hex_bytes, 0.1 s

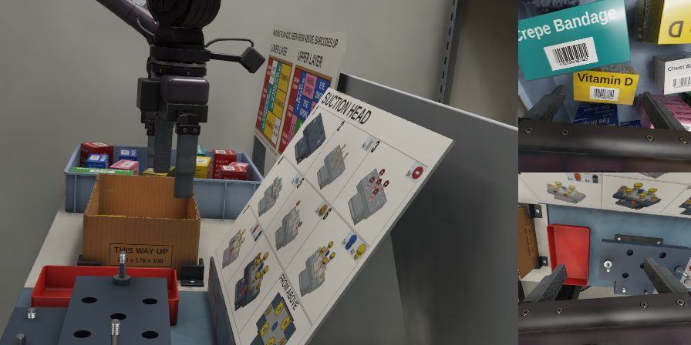R -89 189 799, 0 100 0, 33 0 -94, 110. L -202 327 1537, 0 100 1, -13 1 -99, 108. Base. Camera 409, 2 22 98, 100 -9 0

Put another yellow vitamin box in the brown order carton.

8008008008008008000008097FF81880080080004D800800800
